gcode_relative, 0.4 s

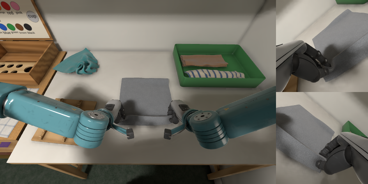R 414 -131 38, 9 10 -99, 100 -1 9, 0, tips 14 43 122, 19 56 125, 4 55 124. L 415 73 38, 9 -11 -99, -100 0 -9, 0, tips 15 -42 123, 26 -52 125, 4 -53 124. Base. Head 0 52. Camera 166 0 520, 62 0 -78, 0 -100 0

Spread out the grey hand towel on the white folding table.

T1 G91 G1 X-8.9 Y0.1 Z-12.1 A0.0 B1.9 C0.2 S0.0
T2 G91 G1 X-8.4 Y-0.1 Z-12.5 A0.0 B1.9 C0.0 S0.0
